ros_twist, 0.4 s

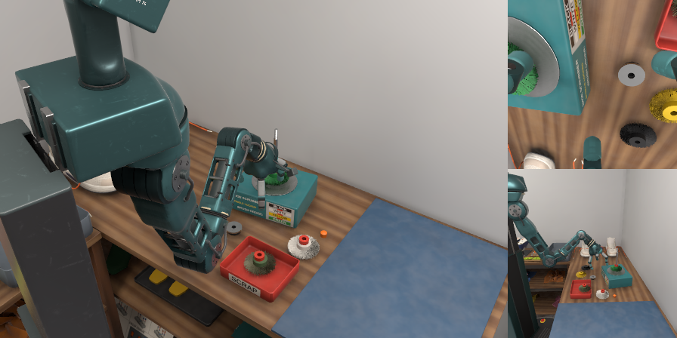R 486 230 954, 17 20 -96, -98 12 -15, 108, tips 0 -62 153, 54 31 153, -54 31 153. Base. Camera -193 -639 1839, 48 64 -60, 80 -60 0

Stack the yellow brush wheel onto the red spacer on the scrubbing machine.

twist: {linear: {x: -0.198, y: 0.038, z: -0.088}, angular: {x: -0.23, y: 0.16, z: 0.25}}
gripper: {position: 0.110}
thumb: {thumb_x: 0.000, thumb_y: 0.000, thumb_z: 0.000}
index: {index_x: 0.000, index_y: 0.000, index_z: 0.000}
middle: {middle_x: 0.000, middle_y: 0.000, middle_z: 0.000}
cmd_vel: {linear: {x: 0.000, y: 0.000}, angular: {z: 0.000}}
